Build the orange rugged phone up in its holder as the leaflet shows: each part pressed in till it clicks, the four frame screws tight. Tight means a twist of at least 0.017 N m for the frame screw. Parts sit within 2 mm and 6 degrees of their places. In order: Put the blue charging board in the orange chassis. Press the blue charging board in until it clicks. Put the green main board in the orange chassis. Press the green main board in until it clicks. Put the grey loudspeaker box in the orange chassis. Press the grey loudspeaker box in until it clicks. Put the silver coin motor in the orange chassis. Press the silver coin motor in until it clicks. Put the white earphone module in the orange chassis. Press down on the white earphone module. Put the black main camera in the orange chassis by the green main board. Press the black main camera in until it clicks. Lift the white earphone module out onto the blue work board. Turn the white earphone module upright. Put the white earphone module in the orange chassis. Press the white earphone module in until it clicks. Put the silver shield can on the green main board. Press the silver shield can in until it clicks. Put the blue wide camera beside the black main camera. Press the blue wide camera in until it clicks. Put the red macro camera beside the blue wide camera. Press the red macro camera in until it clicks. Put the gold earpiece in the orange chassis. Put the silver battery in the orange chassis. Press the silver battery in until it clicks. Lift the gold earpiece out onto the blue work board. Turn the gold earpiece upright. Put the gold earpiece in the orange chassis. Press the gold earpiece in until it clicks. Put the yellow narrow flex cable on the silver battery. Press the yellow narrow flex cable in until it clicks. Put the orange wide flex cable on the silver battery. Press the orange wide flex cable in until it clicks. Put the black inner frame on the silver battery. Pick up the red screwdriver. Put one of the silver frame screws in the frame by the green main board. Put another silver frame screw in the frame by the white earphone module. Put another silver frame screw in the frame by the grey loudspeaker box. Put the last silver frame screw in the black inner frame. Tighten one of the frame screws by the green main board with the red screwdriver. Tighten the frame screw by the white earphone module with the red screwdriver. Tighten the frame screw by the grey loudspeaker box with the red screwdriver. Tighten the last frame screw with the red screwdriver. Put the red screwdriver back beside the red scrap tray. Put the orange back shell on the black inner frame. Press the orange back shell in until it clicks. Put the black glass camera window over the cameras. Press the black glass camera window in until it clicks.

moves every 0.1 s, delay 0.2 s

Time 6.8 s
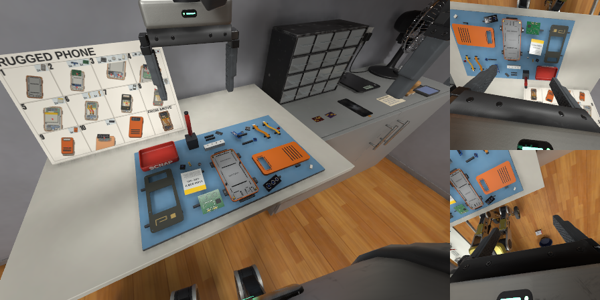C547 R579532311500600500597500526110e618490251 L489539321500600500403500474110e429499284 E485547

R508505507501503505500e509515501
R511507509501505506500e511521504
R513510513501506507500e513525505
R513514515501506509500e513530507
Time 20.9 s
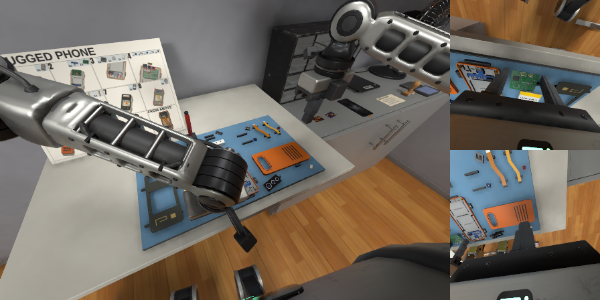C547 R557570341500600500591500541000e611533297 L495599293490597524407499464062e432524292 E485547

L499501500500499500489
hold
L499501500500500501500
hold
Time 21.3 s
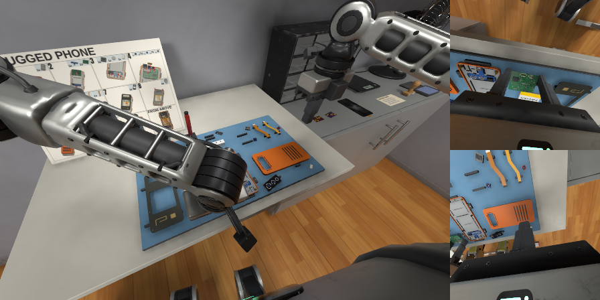C547 R557570341500600500591500541000e611533297 L495599293490597524407499464055e432524292 E485547

L499501500500500501492
hold
hold
L500494498
L501486499499500500500
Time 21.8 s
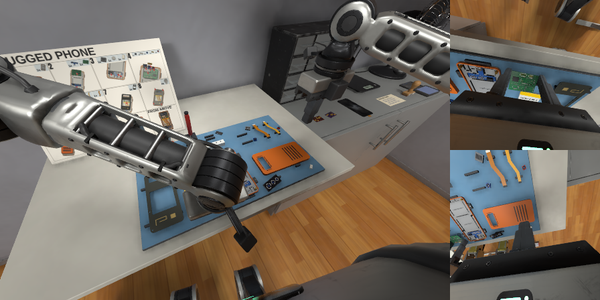C547 R557570341500600500591500541000e611533297 L495599293490597524407499464055e432524292 E485547

L504483510498500499500
L507484524496499498500
L511488539492498496500
L513493550490498495500
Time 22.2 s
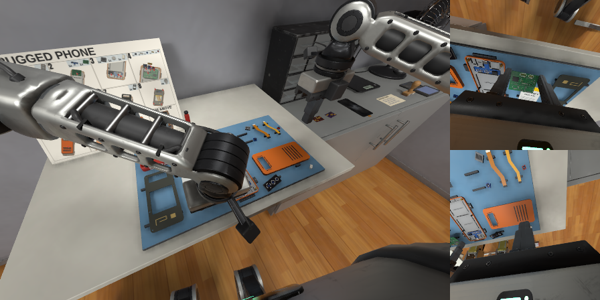C547 R557570341500600500591500541000e611533297 L496593296490597521407499464055e432522291 E485547

L514498553490498495500e511509503
L513502551491498495500
L511507540493499496500
L507510528495499497500
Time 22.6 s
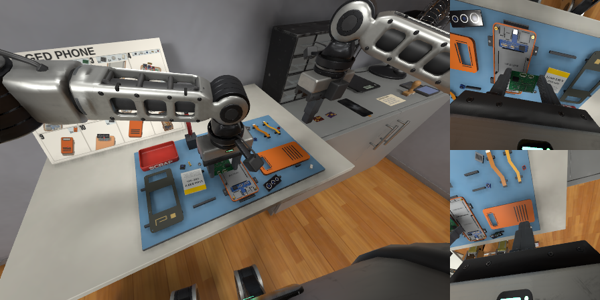C547 R557570341500600500591500541000e611533297 L501590317497600506408499461055e434524292 E485547

L504507515
hold
hold
hold
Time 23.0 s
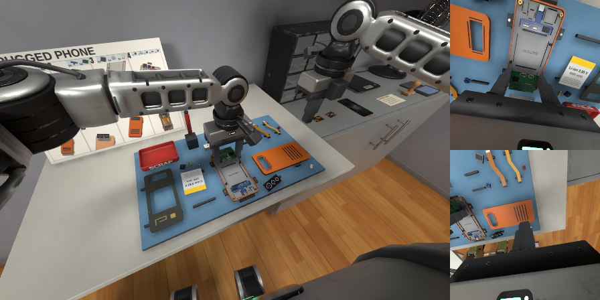C547 R557570341500600500591500541000e611533297 L504593327500600499409500460055e441529293 E485547

L500506500
L500510500
L500509500
L499506500
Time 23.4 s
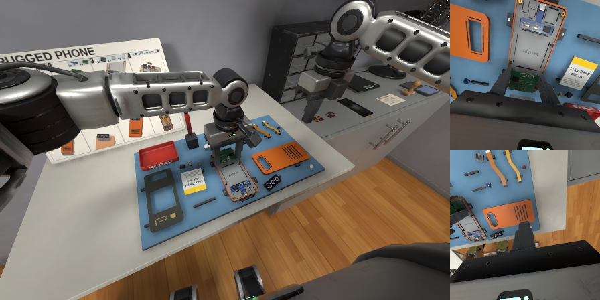C547 R557570341500600500591500541000e611533297 L504595327500600500409500460055e441530293 E485547

hold
L500501500500500500510
L500501500500500500506
hold
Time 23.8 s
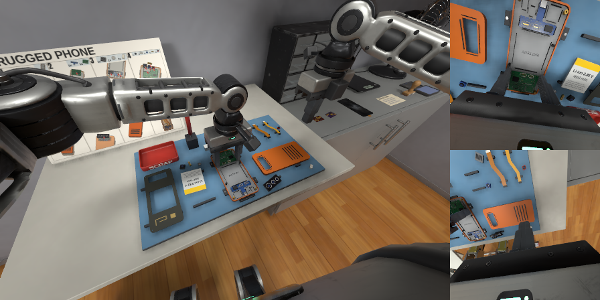C547 R557570341500600500591500541000e611533297 L504597327500600500408500460055e441531293 E485547

L500500500
hold
L500497500
L500494500500500500460
L500496500500500500460
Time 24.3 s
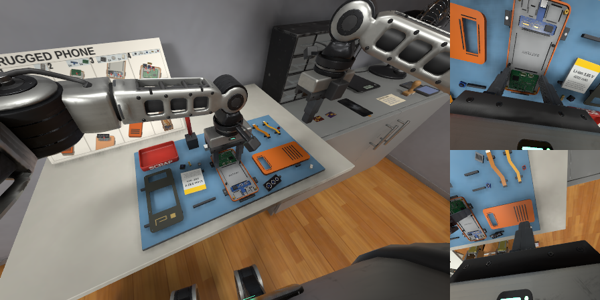C547 R557570341500600500591500541000e611533297 L504597327500600500408500460061e441532293 E485547

L500499500500500500469
hold
hold
hold
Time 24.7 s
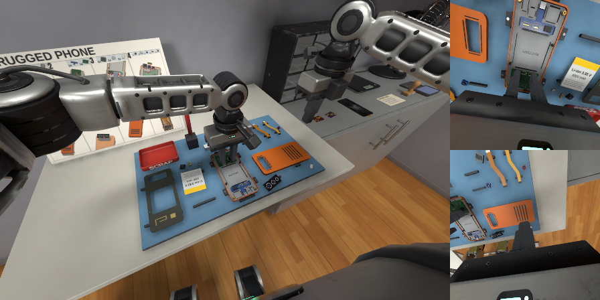C547 R557570341500600500591500541000e611533297 L504596327500600500408500460009e441531293 E485547

L500500501
L497501506
L495503511
L496504509
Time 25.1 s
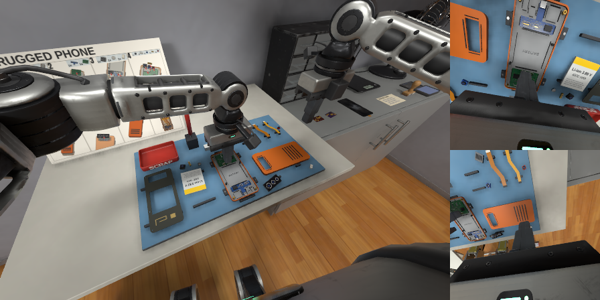C547 R557570341500600500591500541000e611533297 L503596328500600500408500460000e441531293 E485547

L499504503
L500506500
L500508500
L500511500
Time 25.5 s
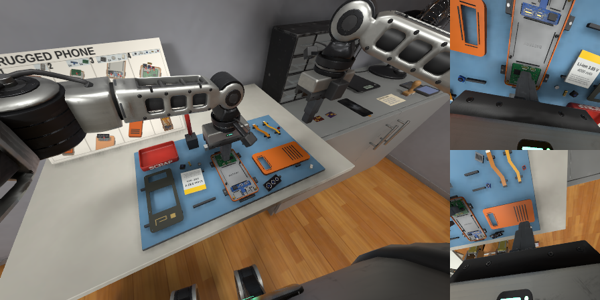C547 R557570341500600500591500541000e611533297 L502597331500600500408500460000e441532293 E485547

L500515500
hold
hold
hold
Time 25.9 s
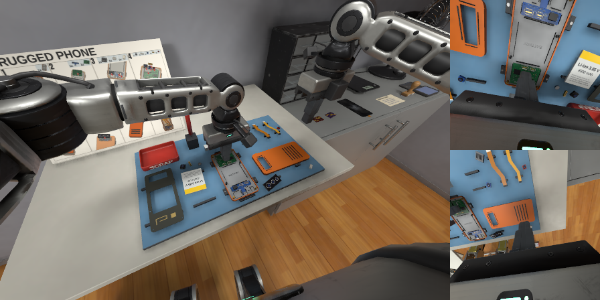C547 R557570341500600500591500541000e611533297 L502598331500600501409500460000e441533294 E485547

L500515500
L500513500e501504500
L500501500e500495500
L500489500499500500536e499493501
L500485500e499492500
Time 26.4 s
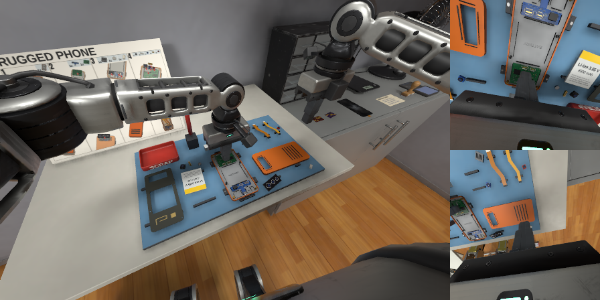C547 R557570341500600500591500541000e611533297 L502598331500600501409500459000e441532294 E485547

L500489499
L500496500
hold
hold
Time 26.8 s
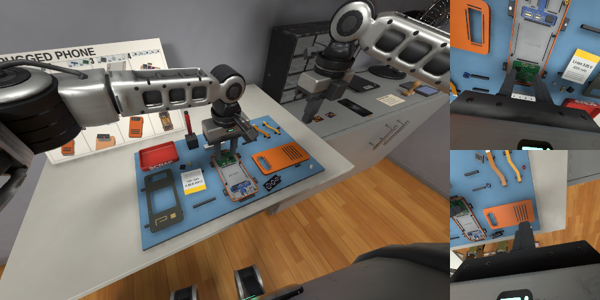C547 R557570341500600500591500541000e611533297 L502594330500600500409500459036e441529293 E485547

hold
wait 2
L500505500500500500464
L500510500
L500510500
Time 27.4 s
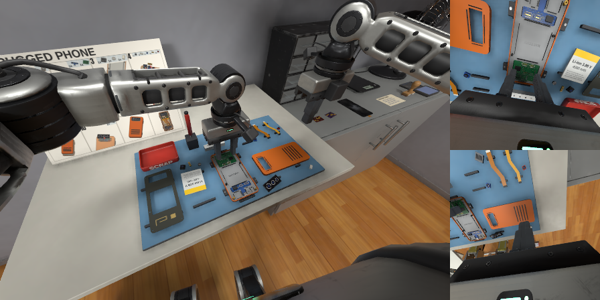C547 R557570341500600500591500541000e611533297 L502594330500600500409500459036e441529293 E485547

L500506500
L501505500
L501504501
L500503502
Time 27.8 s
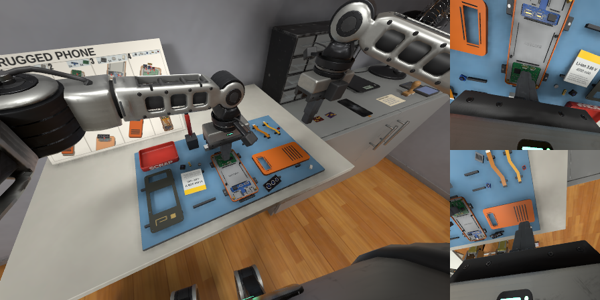C547 R557570341500600500591500541000e611533297 L502597330500600500409500459000e441531293 E485547

L498502501
L497502500
L497502498
L499502498
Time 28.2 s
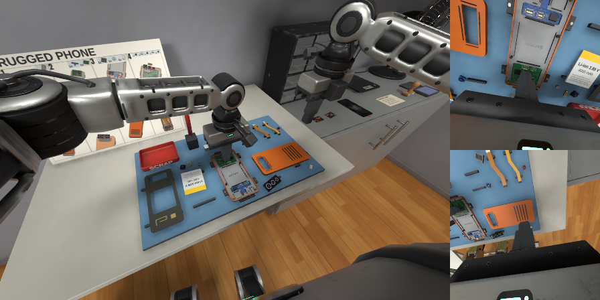C547 R557570341500600500591500541000e611533297 L502598331500600500409500460000e442532293 E485547

L501502498
L502502500
L502501502
L501502501
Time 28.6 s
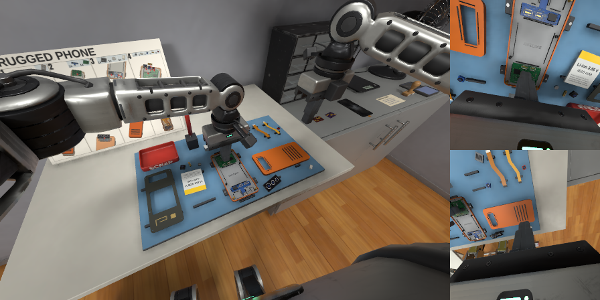C547 R557570341500600500591500541000e611533297 L502598330500600500409500459000e441532293 E485547

L500502500
L499504500
L499507500
L499511500
